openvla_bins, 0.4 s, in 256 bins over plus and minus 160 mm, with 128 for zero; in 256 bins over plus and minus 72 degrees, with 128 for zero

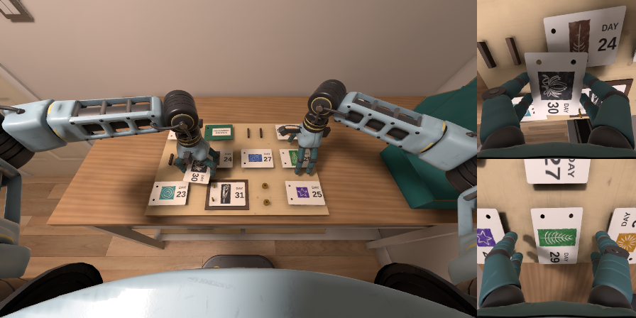R 206 -17 584, 0 56 83, -1 -83 56, 112, tips 19 -65 131, 19 66 131, -19 65 131, -19 -65 131. L -123 24 543, -1 56 83, 99 11 -6, 72, tips 19 44 131, 19 -45 131, -19 -44 131, -19 44 131. Base. Head 0 56. Camera 535, 0 -56 -83

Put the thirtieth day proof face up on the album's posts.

128 128 128 128 128 128 255 128 128 128 128 128 128 128 128 128 128 128 128 167 150 114 129 85 63 130 128 128 128 128 128 128 128 128 128 128 128 128 128 128 128 128 128
